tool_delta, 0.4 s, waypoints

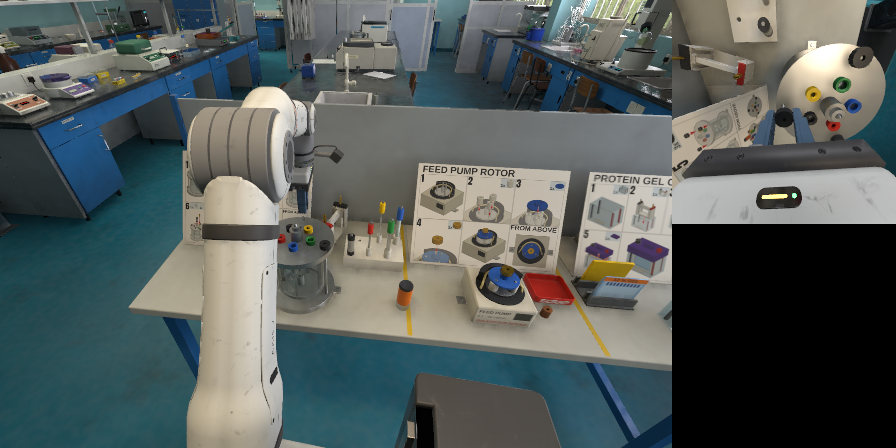R -85 450 677, -1 100 0, -5 0 -100, 25. Base. Head -80 37. Camera 1458, 0 60 80, 100 0 0

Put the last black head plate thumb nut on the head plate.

R500500503500500500490 B500500500
